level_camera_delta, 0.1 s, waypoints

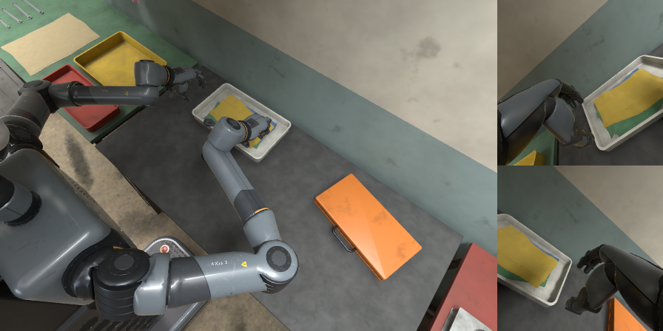R 22 788 547, 12 98 13, 65 -18 73, 65, tips 17 6 124, 27 87 125, 6 87 125, -13 41 66. L -200 789 746, 12 98 13, -65 18 -74, 62, tips 16 -7 124, 27 -86 125, 6 -86 125, -13 -40 67. Base. Camera 977, 0 88 48, 100 0 0

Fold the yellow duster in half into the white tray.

R497498485504498496502t500497500i500503500m500503500r500500499 L487498493503500498502t500503500i500497500m500497500r500500500 B500500500
